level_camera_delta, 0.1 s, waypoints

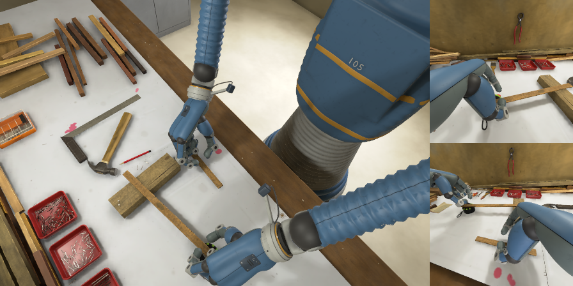R -23 842 444, 32 84 -44, -79 -3 -62, 13, tips 30 48 176, 32 102 179, 10 70 120, -19 65 107. L -8 800 148, -43 83 36, 66 3 75, 12, tips 30 -47 176, 31 -102 179, 11 -70 120, -18 -65 106. Camera 877, 2 85 52, 100 -3 0

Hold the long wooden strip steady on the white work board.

R500504500500500501499t500500500i500499500m500499501r500500500 L499505499499499500501t500500500i500500500m500500501r500500501
